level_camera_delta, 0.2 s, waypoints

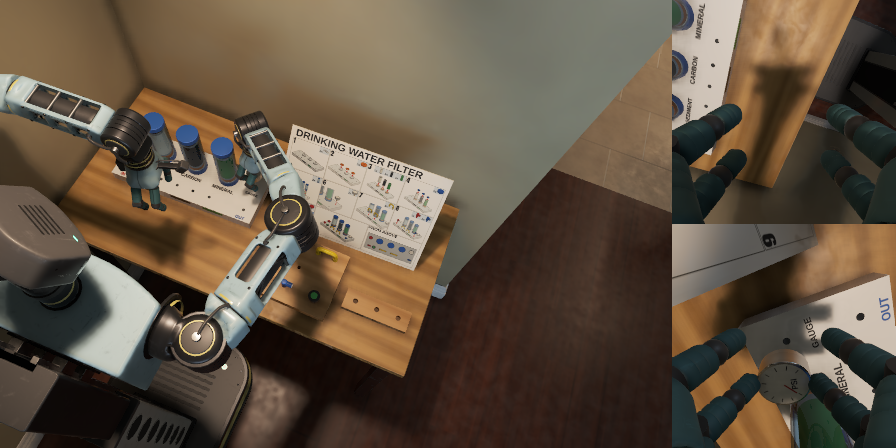R -117 1211 691, 1 100 0, -65 1 -76, 50, tips 19 -33 131, 19 33 131, -19 26 131, -19 -25 131. L -317 1012 528, 0 100 0, -4 0 -100, 56, tips 19 36 130, 19 -36 131, -19 -36 131, -19 36 131. Base. Camera 1322, 7 91 42, 100 -8 0

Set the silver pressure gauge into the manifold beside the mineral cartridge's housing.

R501515497501500503499t500500500i500500500m500480493r500520494 L500500500500500500501t500501500i500499500m500500500r500500500 B500500500
